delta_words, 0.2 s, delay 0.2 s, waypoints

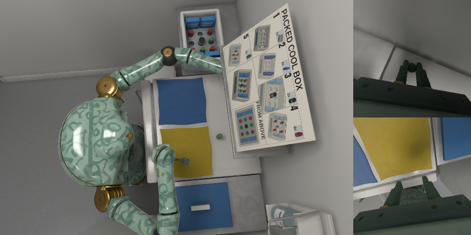R -48 1126 46, 0 100 0, 5 0 -100, 50. L 343 1219 459, 49 86 13, 26 0 -97, 20. Base. Camera 1277, 0 98 21, 100 0 0

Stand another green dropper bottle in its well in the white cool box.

R right 0 tipaway 0 L left 49 up 10 near 20 tipaway 0 close 20 B500500500
